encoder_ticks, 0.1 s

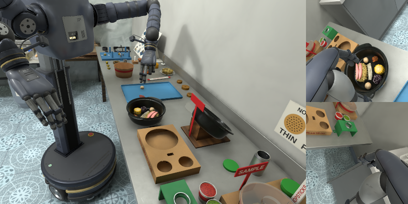R joints -14 146 -26 120 46 2 92, 455 -423 264, 0 0 -100, 100 0 0, 96, tips 15 -12 123, 21 106 124, 4 106 125, -13 107 122, -28 104 102. L joints 108 51 -122 119 95 -32 -6, 453 118 192, 0 0 -100, -38 92 0, 81, tips 15 1 125, 24 -95 126, 6 -94 125, -9 -40 65, -22 -39 59. Torso joints 719. Base. Camera 898 -672 582, -37 77 -51, 88 48 8
1891,3713,1754,3419,2576,2069,3097,96,15,-12,123,21,106,124,4,106,125,-13,107,122,-28,104,102,3279,2631,657,3400,3134,1683,1979,81,15,1,125,24,-95,126,6,-94,125,-9,-40,65,-22,-39,59,719,0,0,2048

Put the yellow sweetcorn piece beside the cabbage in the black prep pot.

done
